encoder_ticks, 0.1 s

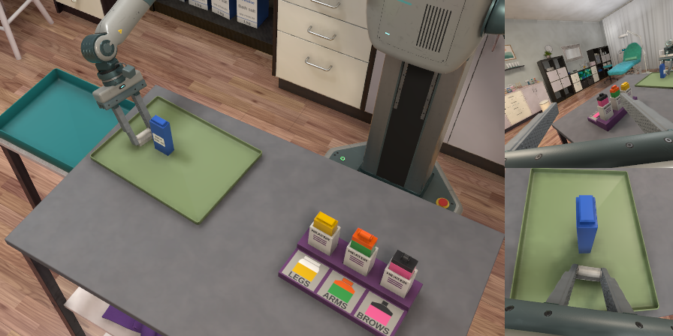R joints 70 73 -82 75 -64 71 -81, 583 -541 23, 12 46 -88, 97 -25 0, 46. L joints -3 33 47 123 -77 74 -43, 488 420 249, 75 -65 -7, -66 -74 -12, 128. Torso joints 682. Base. Camera 1344 289 1243, -53 -33 -78, -53 85 -1
2847,2873,1110,2900,1317,2857,1123,46,2009,2423,2580,3450,1176,2891,1556,128,682,0,0,2048

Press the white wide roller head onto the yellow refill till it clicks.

2847,2873,1110,2901,1317,2857,1124,36,2009,2423,2580,3450,1176,2891,1556,128,682,0,0,2048
